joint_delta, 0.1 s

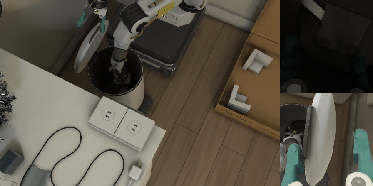R joints -20 -14 6 137 145 -33 26, 393 -86 607, 56 -10 -82, 33 -88 33, 72. L joints -29 86 3 82 -46 21 -85, 392 21 134, 6 20 -98, 38 -91 -16, 72. Torso joints 186. Camera 849 380 1546, -30 -18 -93, -46 89 -2

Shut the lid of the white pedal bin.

L509436511561499494492500
